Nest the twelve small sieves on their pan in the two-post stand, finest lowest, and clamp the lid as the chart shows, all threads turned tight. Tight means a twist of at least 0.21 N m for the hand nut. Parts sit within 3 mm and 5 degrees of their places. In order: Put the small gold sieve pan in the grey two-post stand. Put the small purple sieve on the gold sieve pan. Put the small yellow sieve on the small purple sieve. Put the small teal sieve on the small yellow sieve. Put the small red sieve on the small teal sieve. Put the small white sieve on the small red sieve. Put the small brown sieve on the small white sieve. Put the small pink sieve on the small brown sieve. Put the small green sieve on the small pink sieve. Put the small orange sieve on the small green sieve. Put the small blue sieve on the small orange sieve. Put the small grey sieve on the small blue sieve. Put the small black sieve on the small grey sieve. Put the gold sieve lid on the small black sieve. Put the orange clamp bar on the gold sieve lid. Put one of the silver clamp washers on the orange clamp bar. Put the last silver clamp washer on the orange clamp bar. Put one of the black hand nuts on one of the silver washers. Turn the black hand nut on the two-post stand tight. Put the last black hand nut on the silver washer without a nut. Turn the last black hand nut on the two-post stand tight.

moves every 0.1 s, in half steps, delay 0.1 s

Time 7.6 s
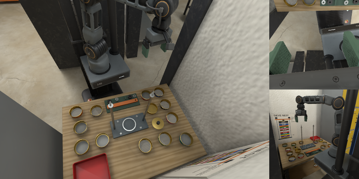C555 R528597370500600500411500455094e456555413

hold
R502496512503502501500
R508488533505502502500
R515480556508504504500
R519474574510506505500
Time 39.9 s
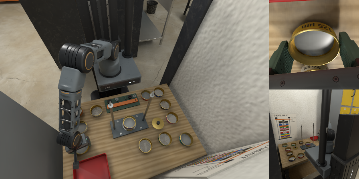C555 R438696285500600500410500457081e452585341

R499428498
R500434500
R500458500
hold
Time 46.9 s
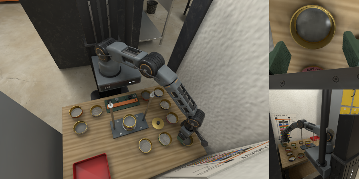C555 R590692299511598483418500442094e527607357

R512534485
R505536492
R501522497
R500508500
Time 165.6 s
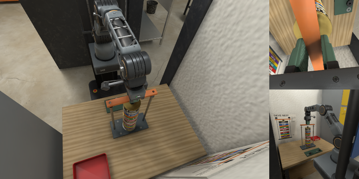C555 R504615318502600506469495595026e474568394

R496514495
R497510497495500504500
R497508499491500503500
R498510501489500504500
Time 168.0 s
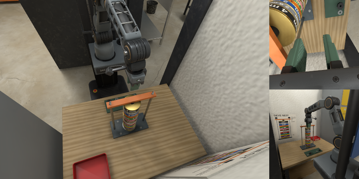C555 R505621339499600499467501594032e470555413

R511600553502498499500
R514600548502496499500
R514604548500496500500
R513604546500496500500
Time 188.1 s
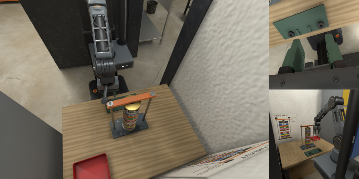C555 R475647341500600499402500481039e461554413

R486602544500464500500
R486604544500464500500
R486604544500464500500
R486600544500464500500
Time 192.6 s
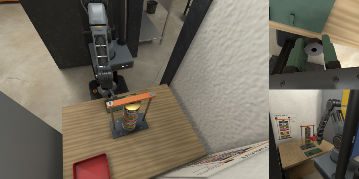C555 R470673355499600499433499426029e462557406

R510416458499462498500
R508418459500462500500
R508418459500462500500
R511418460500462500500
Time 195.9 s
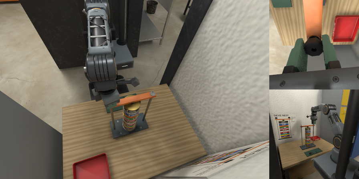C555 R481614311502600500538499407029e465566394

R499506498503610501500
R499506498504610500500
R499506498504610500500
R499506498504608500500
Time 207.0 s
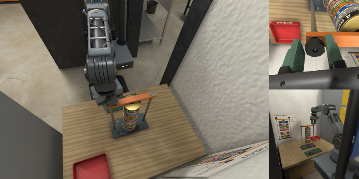C555 R481615311502600501587498550039e465567394

R500500500500456500500
R500502500498418501500
R500500500497396499500
R500498500497392499500
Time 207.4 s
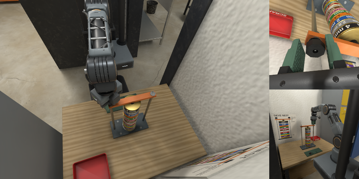C555 R481616311502600501560498580039e465567394

R500500500497392499500
R500500500497392499500
R500500500497392499500
R500500500497392499500
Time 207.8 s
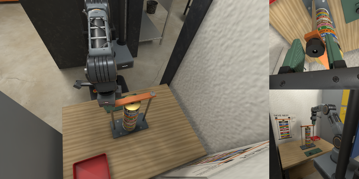C555 R481615311502600500486500599039e465567394

R498500501497392499500
R500500500497392499500
R500500500497392499500
R500500500497392499500
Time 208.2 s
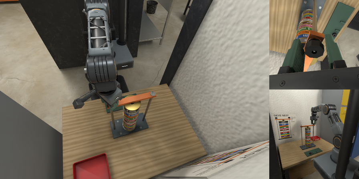C555 R481616311502600500420502560039e465566394

R500500500497392499500
R500500500497392499500
R500500500498392501500
R500500500498392501500
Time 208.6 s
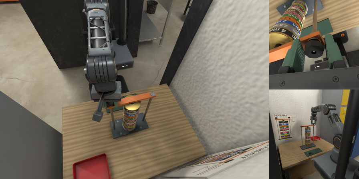C555 R481616311503600500401503486039e465566394

R500500500497392499500
R500500500497392499500
R498500501497392499500
R500500500497392499500
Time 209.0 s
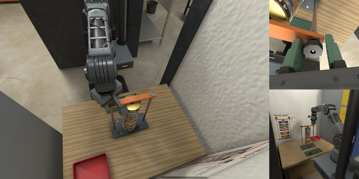C555 R481616311502600500440502420039e465566394

R500500500497392499500
R500500500497392499500
R500500500497390499500
R500500500497392499500
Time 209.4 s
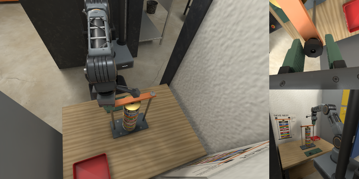C555 R481616311502600500514500401039e465566394

R500500500497392499500
R500500500497392499500
R500500500497392499500
R500500500497398499500
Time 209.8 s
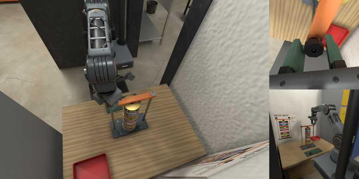C555 R481616311502600501580498440039e465567394

R500498500498436501500
R500498500498476501500
R500500500
R500500500500500500461
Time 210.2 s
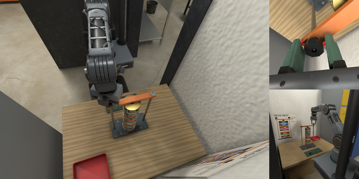C555 R481615311502600500597498474039e465567394

hold
R500500500
hold
hold
hold
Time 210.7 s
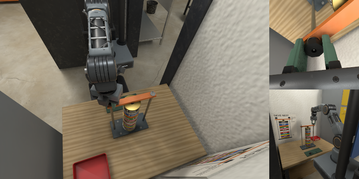C555 R481615311502600500597498474029e465567394

R500500500500508500500
R500500500502544499500
R500500500502582499500
R500500500503602501500
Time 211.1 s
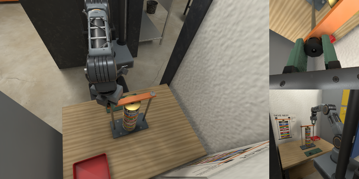C555 R481616311502600500589498455029e465567394

R500500500503608501500
R500500500504610500500
R500500500504608500500
R502500499504606500500
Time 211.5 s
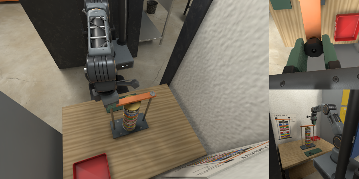C555 R481616311503600500531499405029e465566394

R501500497504608500500
R501500497504608500500
R501500497504608500500
R501500497504608500500
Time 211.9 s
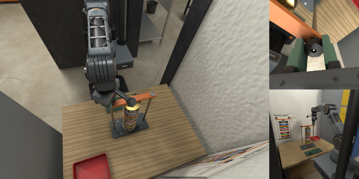C555 R481616312502600500456501410029e465566394

R500500496504608500500
R500500496504608500500
R500500496504610500500
R500500496503608501500
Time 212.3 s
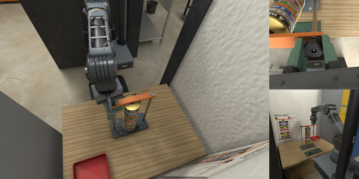C555 R481616312502600500405502468029e465566394

R500500494503608501500
R498500494502608499500
R498500494503608501500
R498500494503608501500
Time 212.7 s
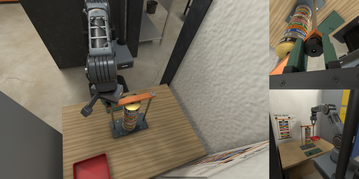C555 R481616312502600501410502544029e465566394

R498500494503608501500
R496500495503608501500
R497500497503610501500
R497500497503608503500
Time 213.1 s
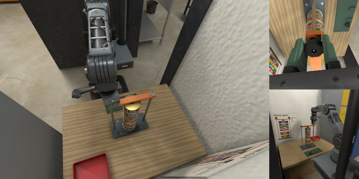C555 R482616312503600500468501595029e465566394

R497500497503608503500
R497500497505608502500
R497500497504608500500
R497500499504608500500
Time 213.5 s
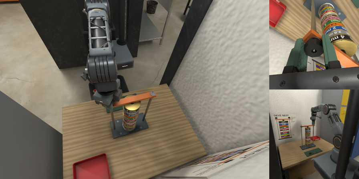C555 R481616311502600500544499590029e465566394

R496500500504600500500
R497500499503564501500
R497500499503526501500
hold
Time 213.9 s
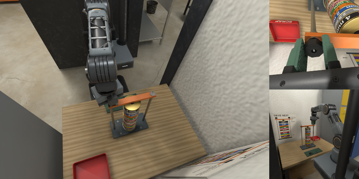C555 R481616311502600500586498551029e465566394

hold
R497500499502500499515
R497500499502500499510
hold
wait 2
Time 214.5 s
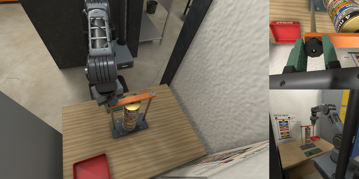C555 R481616311502600500586498550030e465566394

R498500501
R501500502500492500500
R500500500498456501500
R500500500497416499500
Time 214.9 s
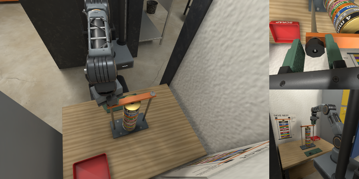C555 R481616311502600501584498555039e465567394

R500500500497396499500
R500500500497392499500
R500498500497392499500
R500498500497390499500
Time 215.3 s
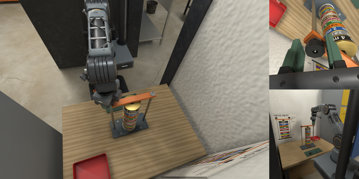C555 R481616311502600500525499597039e465566394

R500500500497392499500
R500500500497392499500
R500500500497392499500
R500500500497392499500
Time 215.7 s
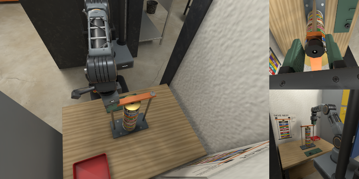C555 R481616311502600500449501586039e465566394

R500500500497392499500
R500500500498392501500
R500500500498392501500
R500500500497392499500
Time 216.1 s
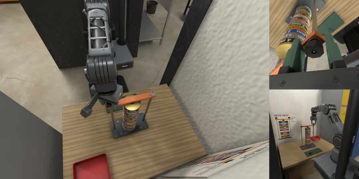C555 R481616311502600500403502525039e465566394

R500500500497392499500
R498500501497390499500
R500500500497392499500
R500500500497392499500
